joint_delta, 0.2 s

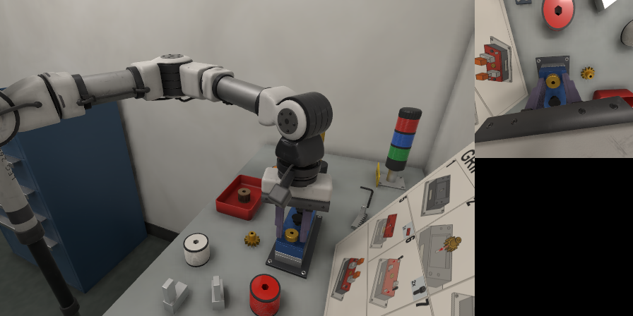R joints -37 93 94 99 87 86 53, 748 -114 75, 0 0 -100, -90 43 0, 33. Torso joints 625. Base. Camera 594 -459 409, 14 89 -44, 99 -17 -2

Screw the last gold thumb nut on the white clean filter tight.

R500506506502496492214500
